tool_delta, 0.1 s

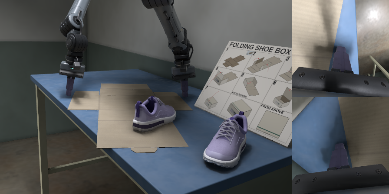R 189 305 1215, 17 99 2, -98 17 -10, 0. L -307 306 1145, -17 99 -2, -97 -17 -18, 0. Base. Camera 328, 1 26 97, 100 -5 0

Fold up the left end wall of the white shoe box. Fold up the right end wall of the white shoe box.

R500505508500498501500 L501495507499499499500 B500500500
